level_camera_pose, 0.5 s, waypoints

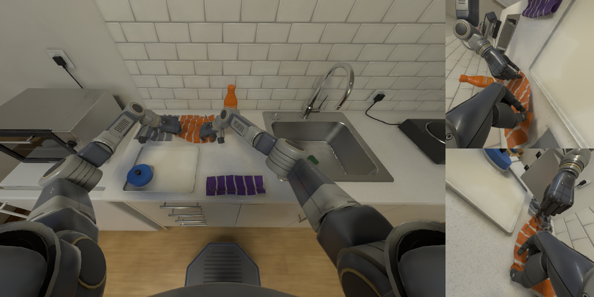R -79 615 545, 2 98 22, -99 -1 12, 20, tips 15 22 124, 15 70 126, 6 44 74, -10 40 66, -22 39 60. L -244 573 556, 0 90 43, -100 0 1, 0, tips 15 -38 126, 17 -52 126, 6 -45 64, -10 -42 57, -22 -42 51. Base. Head 0 52. Camera 1541, 0 78 62, 100 0 0
R480654386502598522401499512020t500500500i500500500m500500500r500500500l500500500 L439643389500590543400500501000t500500500i500500500m500500500r500500500l500500500 B500500500 E500500

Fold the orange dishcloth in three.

R481655386502598522401500512000t501521496i503480495m500500494r500500495l501501495 Lt502487496i501511496
